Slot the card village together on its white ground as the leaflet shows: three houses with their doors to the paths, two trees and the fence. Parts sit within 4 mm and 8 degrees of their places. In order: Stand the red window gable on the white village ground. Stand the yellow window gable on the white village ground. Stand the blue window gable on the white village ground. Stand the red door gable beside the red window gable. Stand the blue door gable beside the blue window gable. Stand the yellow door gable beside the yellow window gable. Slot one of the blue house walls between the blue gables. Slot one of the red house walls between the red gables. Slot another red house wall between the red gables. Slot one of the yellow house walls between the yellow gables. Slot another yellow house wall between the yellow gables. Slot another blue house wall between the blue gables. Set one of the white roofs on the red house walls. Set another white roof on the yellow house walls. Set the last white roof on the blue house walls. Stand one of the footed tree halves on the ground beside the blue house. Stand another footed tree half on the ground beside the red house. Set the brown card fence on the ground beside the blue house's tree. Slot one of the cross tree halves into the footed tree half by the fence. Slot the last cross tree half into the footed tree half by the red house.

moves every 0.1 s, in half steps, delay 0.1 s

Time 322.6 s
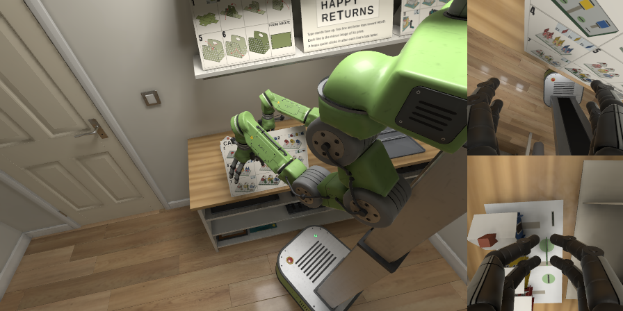C546 R526707475500600501521501402014t519485646i518515647m482515646r482485647e587645426 L495681397500600500580500560126t518574647i518426647m482426647r482574647e544636340

hold
R501498498
hold
B499499500
B496491500
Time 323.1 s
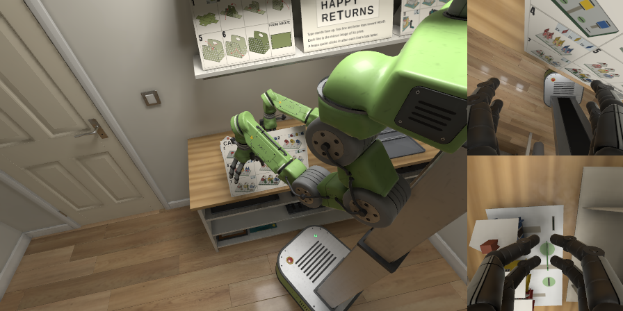C546 R528707476500600501521501402014t519485646i518515646m482515646r482485647e588646426 L494681397500600500580500560126t518574647i518426647m482426647r482574647e544636340

B490479500
B483466500
B478456500
B475449500
B475447500
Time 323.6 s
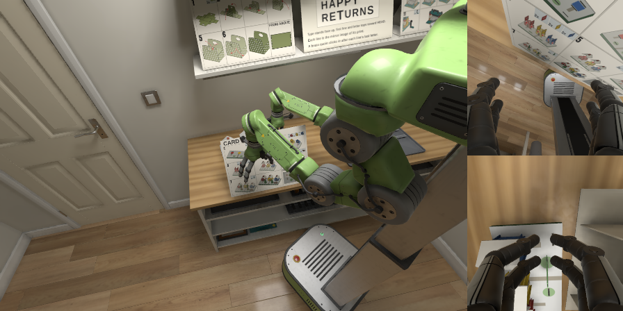C546 R541707478501600501521501402014t519485646i518515646m482515646r482485647e603646429 L508682400501600500580500560126t518574647i518426647m482426647r482574647e559636342

B476450501
B479457501
B484467500
B490480500
hold
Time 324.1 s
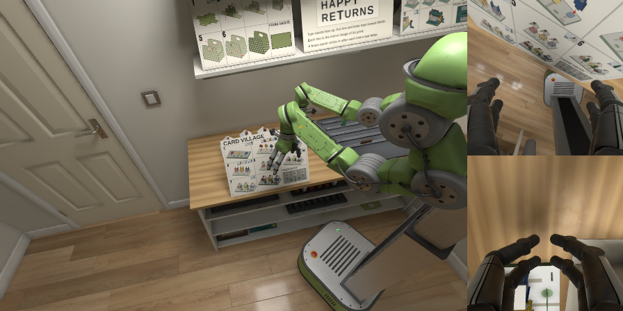C546 R570707484499600501521501402014t519485646i518515646m482515646r482485647e629645435 L537681405499600500580501560126t518574647i518426647m482426647r482574647e585636348

hold
hold
hold
hold
hold
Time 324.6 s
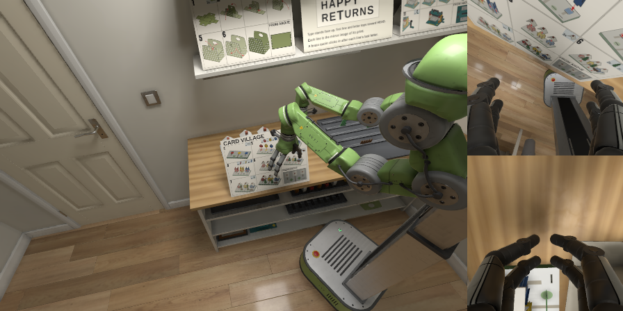C546 R570707484500600501521501402014t519485646i518515646m482515646r482485647e631645435 L537682405500600500580500560126t518574647i518426647m482426647r482574647e587636348

R521498506
R536498514
R550500521
R563500527
R580500532
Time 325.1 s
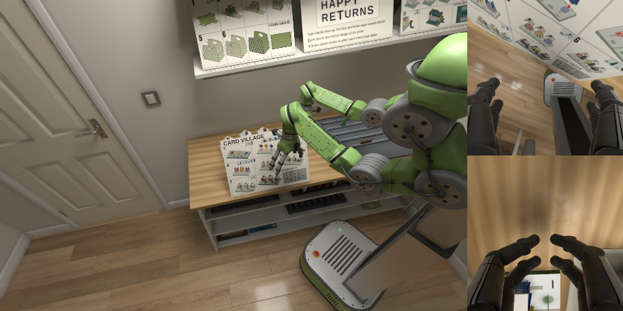C546 R578707487500600501521501402014t519485646i518515646m482515646r482485647e635647434 L538681405500600500580500560126t518574647i518426647m482426647r482574647e587636348

R596498537500502500500
R602500538
R604500539
R603500536
R601498535
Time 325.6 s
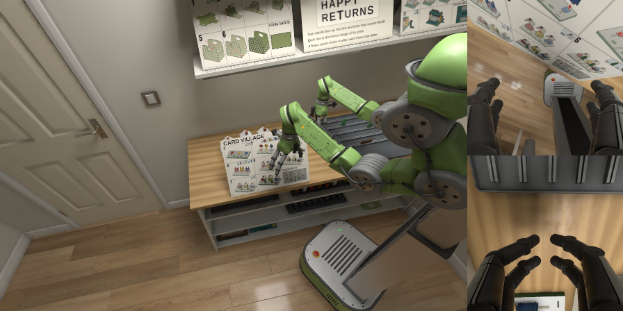C546 R602707497499600501520501402014t519485646i518515646m482515646r482485647e648651434 L538681405500600500580500560126t518574647i518426647m482426647r482574647e587636348

R602498533501502498500
R605500532
R603500532
R603498532
R605500528498502499500
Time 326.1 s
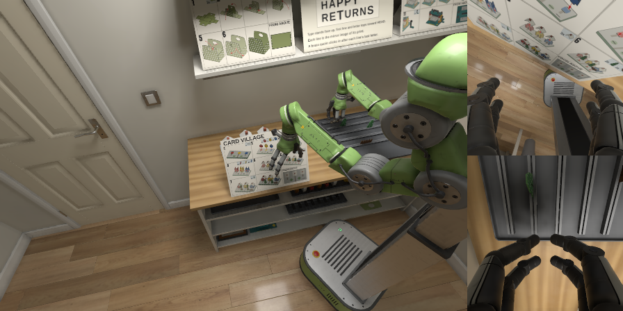C546 R630707506499600501519501402014t519485646i518515646m482515646r482485647e658653434 L538681405500600500580500560126t518574647i518426647m482426647r482574647e587636348

R605498528
R605498528
R605498526
R604498525501502498500
R605498524
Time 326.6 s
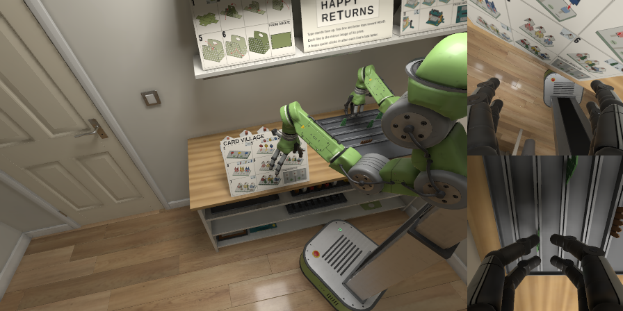C546 R659707514499600500519500402014t519485646i518515646m482515646r482485647e667652438 L538681405500600500580500560126t518574647i518426647m482426647r482574647e587636348

R605498522
R605498522
R605498519501502498500
R603498518
R597498515
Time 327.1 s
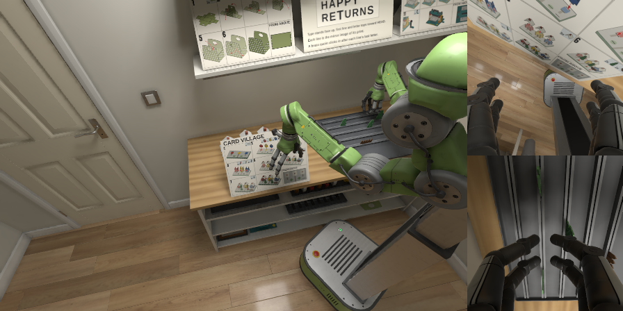C546 R687707521499600500517500402014t519485646i518515646m482515646r482485647e677648444 L538681405500600500580500560126t518574647i518426647m482426647r482574647e587636348

R587498515
R572498509
R557496506
R541496503
R529496501
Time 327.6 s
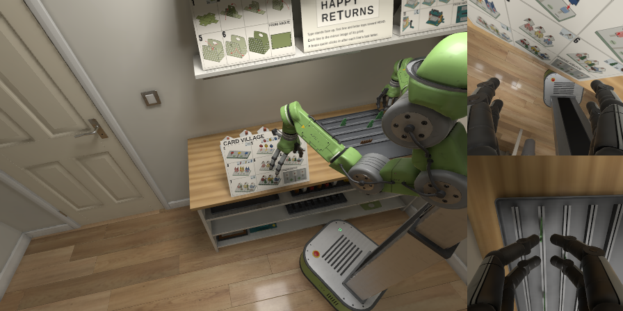C546 R709708525499600500517500401014t519485646i518515646m482515646r482485647e686643451 L538681405500600500580500560126t518574647i518426647m482426647r482574647e587636348

R513498500
hold
hold
hold
hold
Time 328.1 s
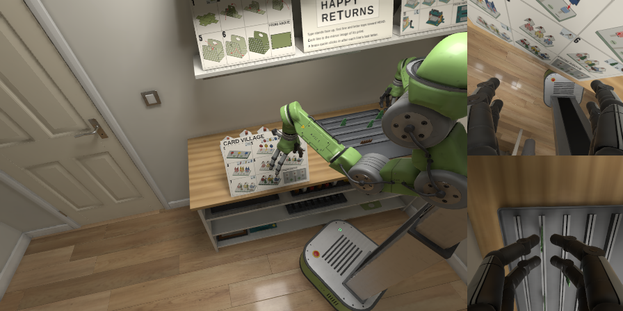C546 R713708525500600500517500401014t519485646i518515646m482515646r482485647e688642452 L538681405500600500580500560126t518574647i518426647m482426647r482574647e587636348

hold
R498498495
R496498494
hold
hold
R496500498
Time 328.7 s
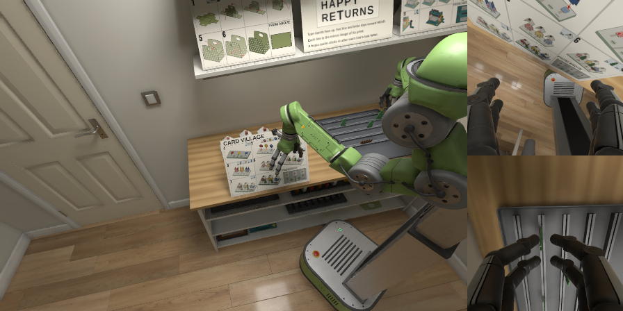C546 R713707525500600500517500401014t519485646i518515646m482515646r482485647e687643452 L538681405500600500580500560126t518574647i518426647m482426647r482574647e587636348

R489508504
R485520508
R487536507
R493550501
R499552497
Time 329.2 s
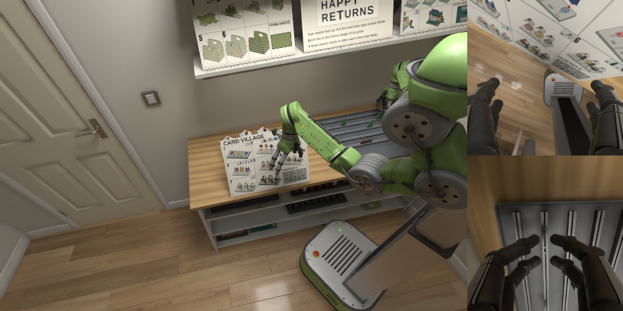C546 R710714527500600500517500401014t519485646i518515646m482515646r482485647e687643453 L538681405500600500580500560126t518574647i518426647m482426647r482574647e587636348

R500546496t500502501i500498500m500498500r500503500
R499532497t500504501i500495500m500496500r500506500
R499520497t500504500m500496500
Rt500506500i500495500m500495500r500506500
Rt500506500i500495500m500495500r500506500
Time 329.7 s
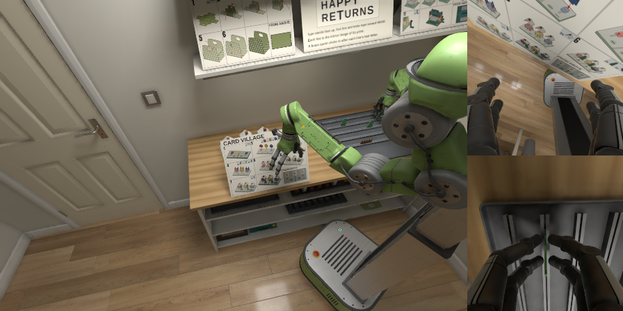C546 R710724527500600500517500401006t519489647i518511647m482512646r482490647e687643455 L538681405500600500580500560126t518574647i518426647m482426647r482574647e587636348

R499498497t500505500i500495500m500495500
Rt500501500i500498500m500498500r500502500
Rt500505497i500492496m500493496r500508495
Rt500510495i500485493m500486493r500516492
Rt500514493i500481490m500481490r500521489
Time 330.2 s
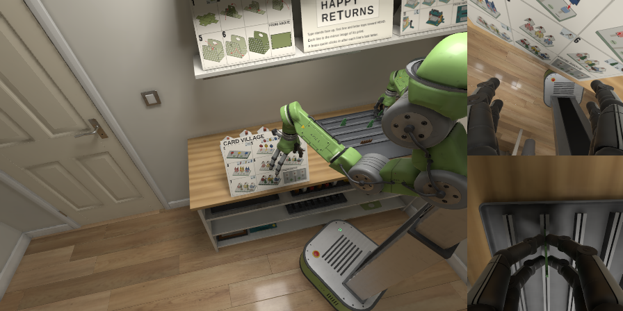C546 R710724526500600500517500401000t519494647i518508647m482508646r482494647e687643455 L538681405500600500580500560126t518574647i518426647m482426647r482574647e587636348

Rr500520489
R499494497r500519490
R499484497i500481490
R499470497
R497456496
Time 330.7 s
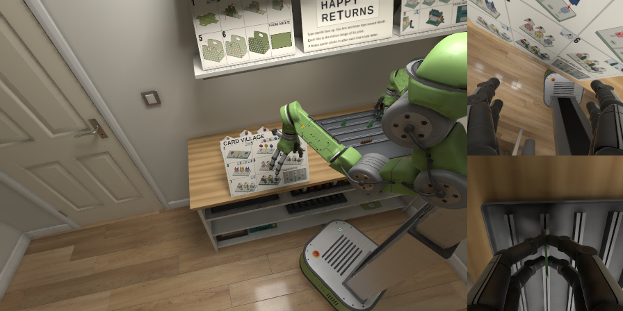C546 R710722527500600500517500401000t519495646i518507646m482508646r482495646e687643455 L538681405500600500580500560126t518574647i518426647m482426647r482574647e587636348

R490444493
R475442487
R462448486
R459458484
R462466486
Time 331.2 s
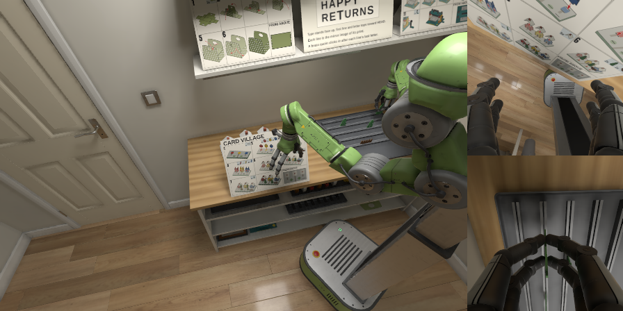C546 R704708524500600501517501401000t519495646i518507646m482508646r482495646e684645450 L538681405500600500580500560126t518574647i518426647m482426647r482574647e587636348

R471476487
R479482492
R489490495
hold
hold
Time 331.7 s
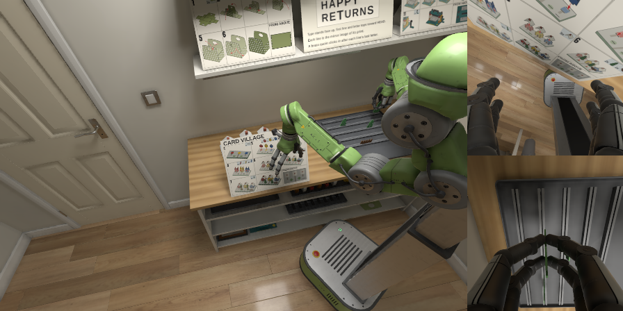C546 R698704522500600500517500401000t519495646i518507646m482508646r482495646e681646447 L538681405500600500580500560126t518574647i518426647m482426647r482574647e587636348

hold
B501503500
B505510500
B511521500
B517532500
B521541500
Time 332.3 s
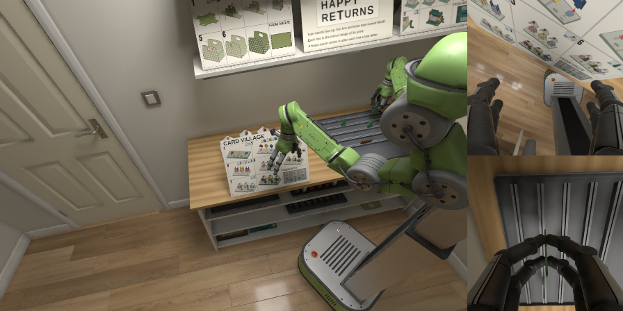C546 R695704522499600500517500401000t519495646i518507646m482508646r482495646e676646446 L535681405499600500580501560126t518574647i518426647m482426647r482574647e582636348

B524548500
B527553500
B529557500
B530557500
B529555500
